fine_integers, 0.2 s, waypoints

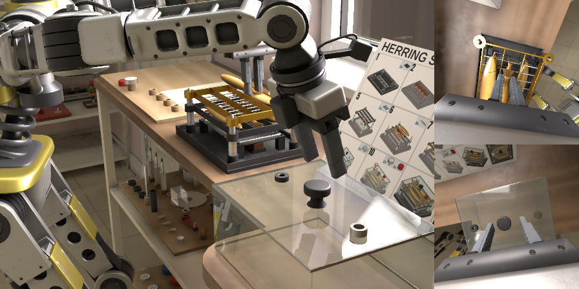R 536 -538 203, 28 12 -95, 39 -92 0, 55. L 495 -3 148, 3 -9 -100, -92 -39 0, 15. Base. Camera 365 -1313 539, 3 93 -37, 100 -5 -3
53647,-53764,20288,-29809,-6097,-4671,5478,49479,-285,14788,25730,-16964,1227,1459,0,0,0

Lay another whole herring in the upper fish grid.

53676,-53825,20285,-29805,-6099,-4669,5478,49592,-2093,13988,25788,-17015,1170,1086,-50,7,-4
